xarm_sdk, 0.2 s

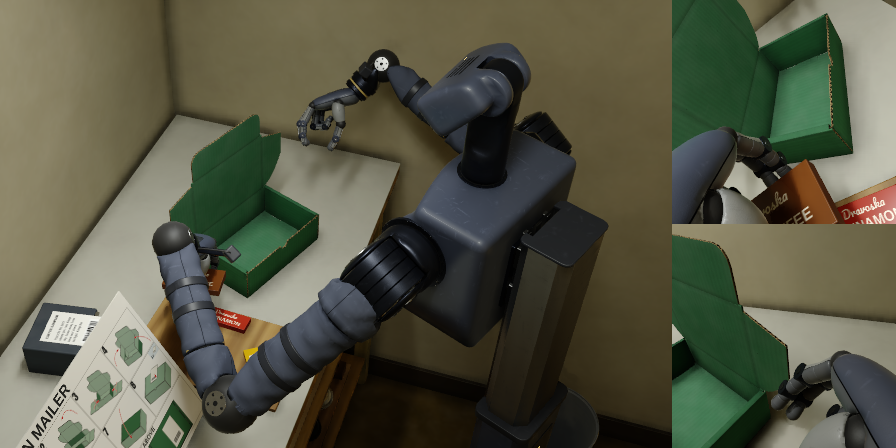R 576 -220 174, -26 59 -77, 91 41 0, 42, tips 15 18 124, 24 75 126, 6 76 126, -10 41 66, -21 40 59. L 499 211 120, -1 1 -100, -49 87 1, 53, tips 15 -14 124, 23 -82 125, 7 -81 125, -10 -43 56, -22 -42 51. Base. Camera -499 1075 1486, 45 -58 -68, -76 -64 4
right.set_servo_cartesian([576.1, -219.9, 174.3, 179.9, -40.0, 114.0])
right.set_gripper_position(374)
right.move_thumb(15.1, 18.3, 124.4)
right.move_index(24.0, 75.4, 125.8)
right.move_middle(6.3, 75.6, 125.5)
right.move_ring(-10.1, 40.6, 65.8)
right.move_little(-21.1, 39.5, 59.4)
left.set_servo_cartesian([499.1, 210.9, 119.7, 179.5, -0.2, -150.6])
left.set_gripper_position(465)
left.move_thumb(15.0, -14.0, 124.4)
left.move_index(23.5, -81.7, 125.3)
left.move_middle(6.6, -81.4, 124.8)
left.move_ring(-10.1, -42.6, 56.1)
left.move_little(-21.8, -41.6, 51.2)
base.move(0.0, 0.0, 0.0)

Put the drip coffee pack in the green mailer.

right.set_servo_cartesian([575.5, -219.9, 174.7, 179.9, -40.0, 114.1])
right.set_gripper_position(376)
right.move_thumb(15.2, 18.1, 124.4)
right.move_index(24.0, 75.5, 125.8)
right.move_middle(6.2, 75.7, 125.5)
right.move_ring(-10.1, 40.6, 65.1)
right.move_little(-20.8, 39.6, 59.4)
left.set_servo_cartesian([532.6, 163.0, 123.5, 180.2, 0.0, -136.6])
left.set_gripper_position(335)
left.move_thumb(15.6, -30.8, 121.6)
left.move_index(22.6, -72.7, 124.7)
left.move_middle(6.4, -73.3, 123.6)
left.move_ring(-10.6, -42.1, 56.5)
left.move_little(-21.1, -40.8, 51.8)
